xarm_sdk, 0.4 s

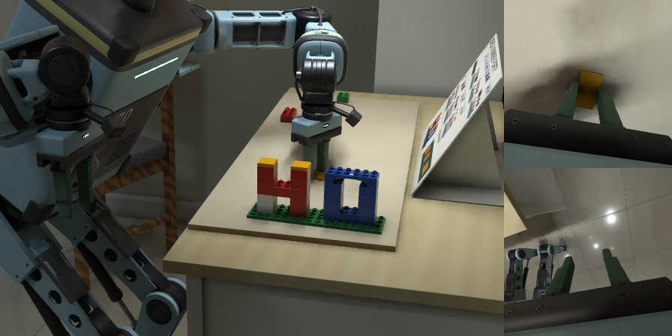R 291 -452 957, -1 0 -100, 7 -100 0, 46. L 454 177 807, -1 1 -100, -37 -93 0, 31. Base. Camera 956 -1356 1436, -36 86 -36, 92 39 0
right.set_servo_cartesian([291.4, -452.5, 957.0, -179.8, 0.3, 4.3])
right.set_gripper_position(358)
left.set_servo_cartesian([454.1, 177.2, 807.2, -179.9, 0.5, -21.8])
left.set_gripper_position(237)
base.move(0.0, 0.0, 0.0)

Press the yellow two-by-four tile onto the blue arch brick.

right.set_servo_cartesian([291.4, -452.6, 957.1, -179.8, 0.3, 4.3])
left.set_servo_cartesian([470.0, 153.7, 872.9, -179.8, 0.2, -16.5])
left.set_gripper_position(0)
base.move(0.0, -0.2, 0.0)
